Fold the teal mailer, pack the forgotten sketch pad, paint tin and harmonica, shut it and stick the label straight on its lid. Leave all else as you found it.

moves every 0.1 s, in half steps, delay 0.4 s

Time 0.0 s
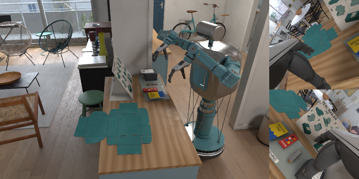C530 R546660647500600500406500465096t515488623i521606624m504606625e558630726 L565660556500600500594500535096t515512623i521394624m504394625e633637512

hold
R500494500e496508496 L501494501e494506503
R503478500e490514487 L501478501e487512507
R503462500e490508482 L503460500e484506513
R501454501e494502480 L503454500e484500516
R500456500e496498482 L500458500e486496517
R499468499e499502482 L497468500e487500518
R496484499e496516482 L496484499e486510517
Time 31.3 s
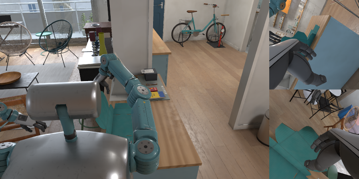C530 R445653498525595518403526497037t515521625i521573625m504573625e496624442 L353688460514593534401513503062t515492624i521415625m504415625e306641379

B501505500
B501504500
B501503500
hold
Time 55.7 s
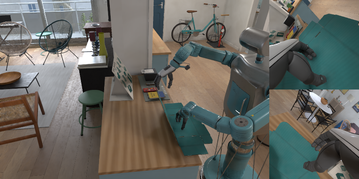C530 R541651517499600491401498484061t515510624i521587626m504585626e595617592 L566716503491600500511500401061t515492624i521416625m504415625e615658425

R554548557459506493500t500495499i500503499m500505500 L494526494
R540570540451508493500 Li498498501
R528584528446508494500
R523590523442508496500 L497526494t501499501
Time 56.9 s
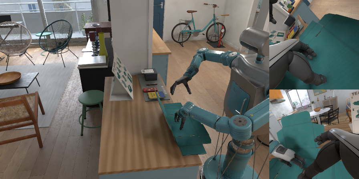C530 R573683543498549413400499502096t515488623i521606624m504606625e636651646 L564716503491600500510501401063t515492625i521414626m504415625e614659426

R531538514484500499500 Lt500492500i500506500m500502500
R535536516487500499500 Lt500493500i500505500m501500500
R537534514489500500500 Lt500495500i500504500m500499500
R537532514489500500500 Lt500497500m500498500
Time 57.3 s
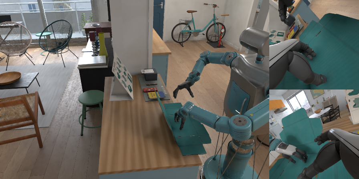C530 R579690546497536407400499503096t515488623i521606624m504606625e645660647 L564716503491600500511501401062t515492625i521414625m504417625e614659426

R540536517486500500500 Lt500499500i500503500
R554548523482500499500 Li500502500
R566560530479500499500
R579568534475502500500e634556436 Lt499500500
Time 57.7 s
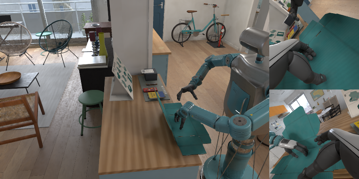C530 R587697549498527404400500502096t515488623i521606624m504606625e659669646 L563716503491600499511500401059t515490624i521414625m504417625e614659426

R590574537472502500500e627546426
R581584524475500500500e589540428 Lm500499500
R557592503480498500500e541546434 Lt500501500
R527580465489498500500 Li500502501
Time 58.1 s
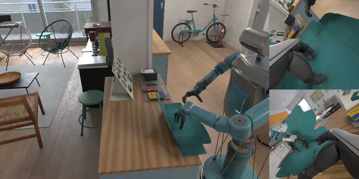C530 R602708555497511401400500503096t515488623i521606624m504606625e685681637 L563716503491600499511500401060t516490624i522414625m504416625e614659427

R503556424
R493528394
R490508380
R492498407
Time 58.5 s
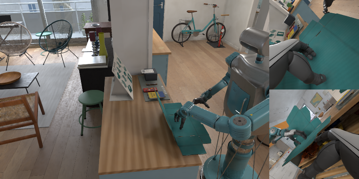C530 R615726555497497400400500503096t515488623i521606624m504606625e697691622 L563716503491600499511500401060t515490624i521414625m504415625e614659426

R494498458500500500500
hold
hold
hold
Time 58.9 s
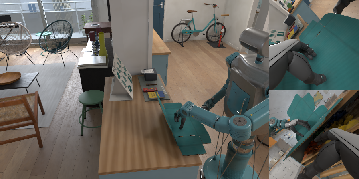C530 R614729533497496400400500503096t515488623i521606624m504606625e693700611 L563716503491600500511501401060t516490624i522414625m504415625e614659426

hold
hold
R494502500
hold
R497502500
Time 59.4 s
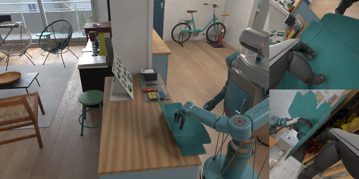C530 R614729532497496400400500503096t515488623i521606624m504606625e693700611 L563716503491600500511501401060t516490624i522414625m504415625e614659426

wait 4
R494474500507498499500 L500530494
R492450500516496499500 L500534494
R494448500520494500500 L501538493
R494454500521490501500 L500542492
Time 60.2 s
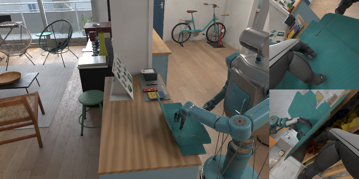C530 R613729532497496400400500503096t515488623i521606624m504606625e693700611 L563716503491600500511501401060t516490624i522414625m504415625e614659426

R490454499523488500500
R486452494525488503500
R476456490527490510500i503499501
R466464492530494518500i504500500
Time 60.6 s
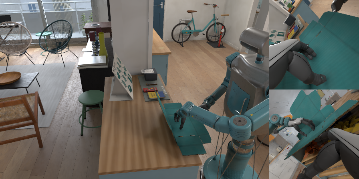C530 R613720532500508400400500500096t515488623i520606624m504606625e687694624 L563716503491600500511501401061t515491624i522415625m504415625e614659427

R459476493533498527500e408464527
R455484489533502535500e424480508
R452492486540506540500i499501500m503503499
R452502486548512542500
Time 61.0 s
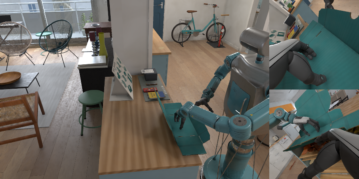C530 R610712531507527404400498492096t515488623i520604625m503606626e667683638 L563716504491600500511501401061t516491624i522415625m504415625e614659427

R456510487552516541500m503507498
R459516487551518537500m502508498
R462522487549522535500m501509498
R462526487547524533500m499510498e483556438
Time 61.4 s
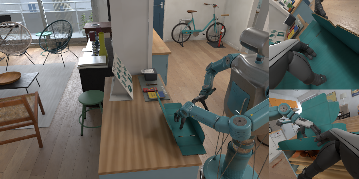C530 R602710530494552415403475492096t515488623i522606624m503601626e652681638 L563716504491600500511501401061t515491624i522415625m504415625e614659427

R465532487540524528500m499511498e489552438
R466534489531520523500m498510498e497544443
R473532493520512511500
R476528496m497507500
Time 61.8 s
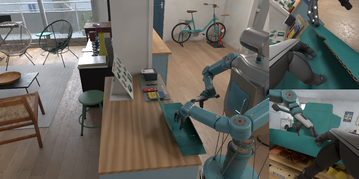C530 R594713528465573442412452492096t515488623i521606624m507602625e647690628 L563716504491600500511501401061t515491624i521415625m504415625e614659427

R480524497
Rm496504501
Rm495504501
hold
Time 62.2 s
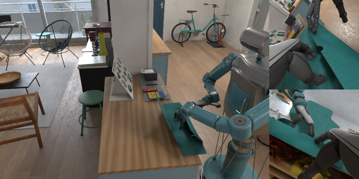C530 R589718527448576461420441493096t515488623i521606624m507608623e647696620 L563716503491600500511501401061t515491624i520415625m504415625e614659427

Rm494504501
hold
Rm494503501
Rm494503501
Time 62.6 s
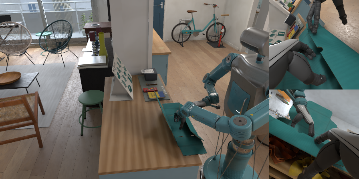C530 R588718527447575461421440493096t515488623i521606624m506608624e647696620 L563716503490600500512501401061t515491624i520415625m504415625e614659427

Rm494503501
Rm494503501
Rm494502501
R484520501m494502500
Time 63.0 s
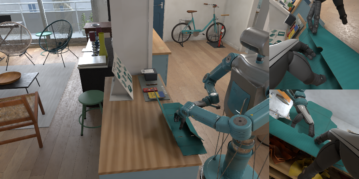C530 R588718527447575461421440492096t515488623i521606624m505608625e647697620 L563716503490600500512501401061t515491624i520415625m504415625e614659427

hold
Rm494502500
hold
Rm493501501
R489516503496498487500t500503501i500497501m496497501
R504492513473480470500t500508501i500492501m499491500
R523470523451464450500t500511501i500489501m500487500
R537468523436462442500t500512500i500488500
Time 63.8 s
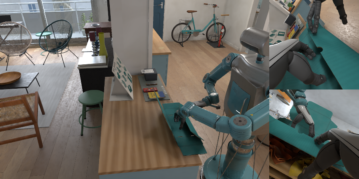C530 R588718527447575460421439492096t515488623i521606624m505608625e647696620 L563716503490600500512501401061t515491624i520415625m504415625e614659427

R540476517438466449500t500512500i500489500m500488500 L504538487
R530488521473468476500t500501500i500499500m500499500 L503524472494500494500
R521496530511468506500t501513500i500493500m500494500 L497508455496500493500
R518494533528466523500t501528497i499482499m500489499 L483498452496500490500
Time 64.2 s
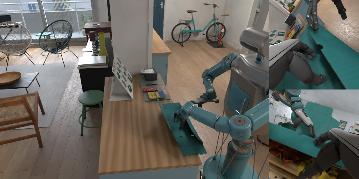C530 R593713529472571435411455490084t515497624i521595626m504597625e648683635 L563716503491600500511501401061t516491624i520415625m504415625e614659427

R520494531531466528500t503542492i499473497m500484498 L470492462497500489500
R521494533531466528500t500492500i500504500m500499500 L470498482500500492500t500502500i500503500
R518496533533466527500 L477512494500500494500i499500500
R513498530533466527500 L489526497t500501500i500499500e493504518
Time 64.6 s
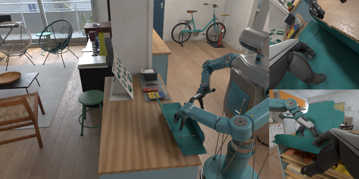C530 R600710534497565424411464473063t515510625i521586626m504589625e648670644 L562716498494600499512500401062t515490624i521411625m504415625e615659424

R504502530531468528500 L496530499
R493506527530470527500 L500530497
R486508523527470524500e473456499 L500530497m499498501
R482510521528470523500e470458496 Li499497500
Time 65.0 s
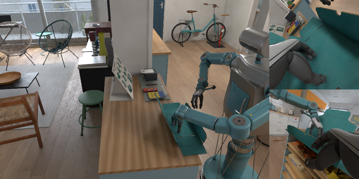C530 R605709542498581442430457443055t516514624i521583626m504584625e644655648 L557716494500600499512499401061t515491624i521416625m504416625e613658428

R480510523528472523500
R479510524530470524500 Li498496500m499497501
R477512525530468527500e460444483 Lm499496501
R476512527531468528500e467454482 Li498495501
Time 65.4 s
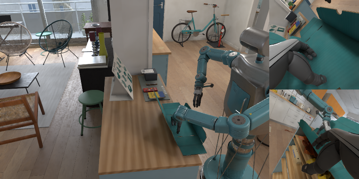C530 R604710548493591459454460421062t515508624i521585626m504585625e639645648 L557716495500600501511501401061t515492624i522417625m504416625e613659429

R477512528533468527500e476466484 Lt500498501
R477514528534466528500e482478487 Li499495501m500495502
R477514528534466528500e484484490
R466512520528472523500e480492486 Li499494500m500496501
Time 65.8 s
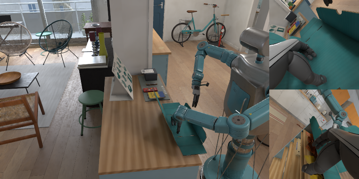C530 R600712554482595477480473406062t515508624i521585626m504585625e631634645 L557716495500600500511500401061t515492624i521416625m504416625e613659429

R439508504516484510500e463494475 Lt499499500
R419502490e452488466 L500532497
R415494477501500493500e448494459
R422488465501500484500e449514458 Li498494500m500496501
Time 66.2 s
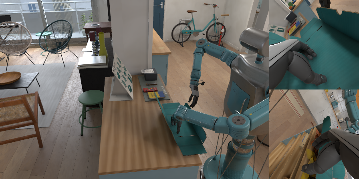C530 R595714561465594494507496400062t515508624i521585626m504585625e628630643 L557716494500600501511501401061t516492625i521416626m504415625e613659428

R438488446503500477500e445526450 Li498494499
R458494429501502470500e439528439
R477502418503502463500 Lt499499499i499494499
R500510418504500465500m499501501 Lm499495501
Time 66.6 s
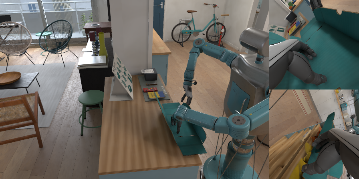C530 R579714558467594497512501401062t515508624i521585626m505585625e617630635 L557716494500600501511501401061t516491625i521416626m504415625e613658429

R525514424503500475500 Lt498498500i500499500
R537512441501502484500 Li501500500m499495502
R523508472501500493500m500500499 Li501501500
R497502511500500500500 Lt497498500m498495502
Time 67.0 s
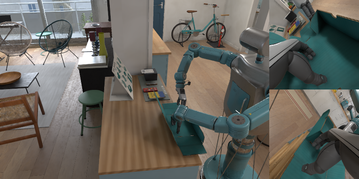C530 R573713543490599499512500401062t515508624i521585626m504585625e604635620 L557716495499600500512500401064t516493624i520411625m505416625e613659429

R470500566499500507500e528502548 Li501502501m498494502
R446496602497502511500i501501500e541506564 Lt497497500i501503501
R424494599497506514500e537510554
R404496579497512517500e521514530 Li501504500m498494502
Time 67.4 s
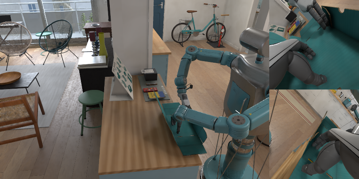C530 R579715533500600500512500401062t515508624i520585626m504585625e601636615 L557716495499600500512500401064t516493624i520411625m505415624e613659429

R388494564497516517500i500499500e506516508 Li501504500
R380492555496522516500e496516493 Lt497496500i502505500
R378498548494530511500e486520480
R384500528493532510500e482520470
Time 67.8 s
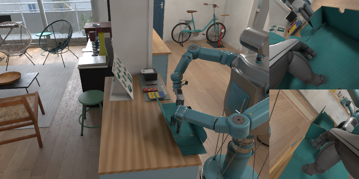C530 R566714552490600498508499400063t515508624i521586626m504586625e608638626 L557716495499600500512501401064t516493624i520412625m504415625e613659428

R398504491492532508500e472514455 Li500504501m499494503
R426506460494526506500e469508449 Lt497495500
R477510449500510500500 Li500504500
R524512459503494494500 Li500504500
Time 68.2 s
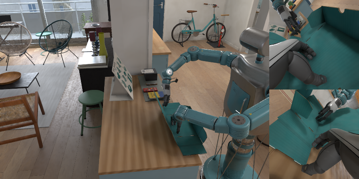C530 R541712563480598497490495401062t515508624i521585626m504586625e605642622 L557716495499600500512501401064t515493624i522414625m504415625e613659428

R558512487506482492500
R574508506506474492500
R579502500506472497500e523482537
R576500480506472500500e514476523 Li499501500
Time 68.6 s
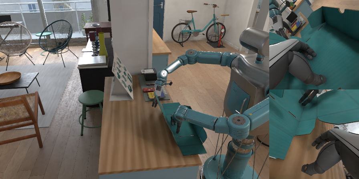C530 R531713556478598497478492403062t515508624i521585626m504586625e601643615 L557716495499600501512501401061t515492624i522416626m504415625e613659428

R562498455504472504500i500501500 Lm499493502
R545502435504476510500i500501500 Li499500500
R525508421501484516500 Lt499497501
R506512415500492523500 Li499499500
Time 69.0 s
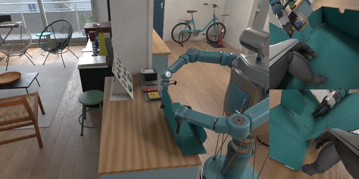C530 R547713555481598498496497400062t515508624i521585626m504586625e605639622 L557716495499600501512501401060t514491624i522417626m504415626e613659428

R484514417499496527500m501500501e467482442
R473512431496498524500e472480443 Lt500499500i500499500
R480508463
R492502506500500500500 Li500498500
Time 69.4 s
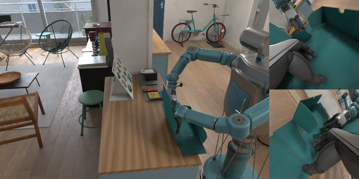C530 R555714541473596497511500401062t515508624i521585626m504585625e601637616 L557716495499600501512501401059t514490625i521417626m504415626e613658429

R499498552503502483500
R501496583504500470500m499501500 Lt500501500m499494502
R504494595504500467500e530522552 Lm499494501
R504494581503500472500e521508535
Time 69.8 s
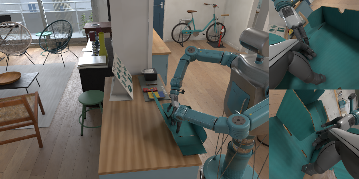C530 R552715529460592495512500401062t515508624i521585626m505585626e598635609 L557716495499600500511500401060t514490625i521416626m504414625e613659428

R500496542 Li500498499
R497502511500500494500
Lt501502500
Lm498494502
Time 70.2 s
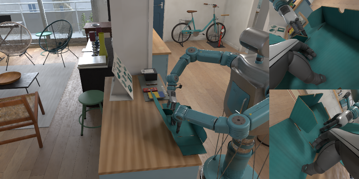C530 R554714547478598498511500401063t515508624i521585626m504586626e604639620 L557716495499600500512500401060t515490625i521416626m504415625e613659428

Li500501501
hold
R496504499 Lt501502500m498493502
hold
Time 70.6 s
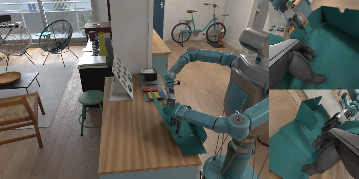C530 R554713550483598498512500401063t515508624i521585626m504586626e604640620 L557716495499600500511500401061t515491624i521414625m504415625e613658429

R496504499
hold
Lt501502500
R497500500
R500458497501500499500 L504520490494500500500m499496502
